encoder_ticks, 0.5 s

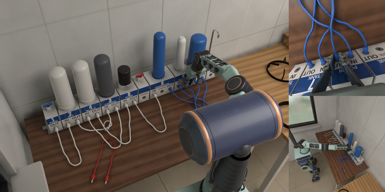R joints 44 77 52 53 -53 52 -4, 723 -267 56, 31 1 -95, -2 100 0, 15. Torso joints 406. Base. Camera -317 450 1298, 62 -26 -74, -39 -92 -1
2552,2923,2640,2650,1443,2642,2001,15,406,0,0,2048

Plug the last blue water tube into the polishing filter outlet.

2561,2909,2636,2677,1440,2615,2013,0,407,0,0,2048
